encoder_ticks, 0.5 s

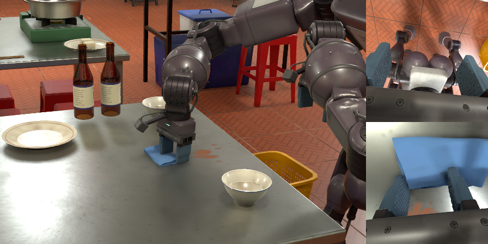R joints 98 56 -62 94 -114 85 -138, 764 -150 635, 2 -4 -100, 30 -95 4, 55. L joints 98 46 -51 144 78 -115 111, 490 64 801, 0 0 -100, 0 -100 0, 94. Torso joints 27. Camera 1310 1191 1273, -36 -86 -36, -93 38 3
3165,2681,1343,3113,749,3017,477,55,3167,2573,1470,3684,2940,737,3313,94,27

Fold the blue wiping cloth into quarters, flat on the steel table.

3168,2672,1336,3109,741,3023,483,49,3168,2573,1471,3684,2941,737,3313,94,26
